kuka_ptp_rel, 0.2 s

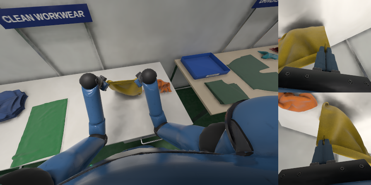R joints -15 17 130 -6 -110 -22, 549 -113 1108, 61 6 -79, -45 85 -28, 4. L joints -11 20 126 -1 -111 -33, 567 122 1105, 57 -10 -81, 58 75 32, 6. Torso joints 707. Base. Head -12 55. Camera 101 -15 1622, 56 -12 -82, -21 -98 0

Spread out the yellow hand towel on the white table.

R: PTP_REL {A1 0.17, A2 3.32, A3 -0.06, A4 0.23, A5 -0.41, A6 -1.68}
R: GRIP(0.0)
L: PTP_REL {A1 0.91, A2 1.57, A3 2.44, A4 0.53, A5 0.37, A6 -0.14}
L: GRIP(6.8)
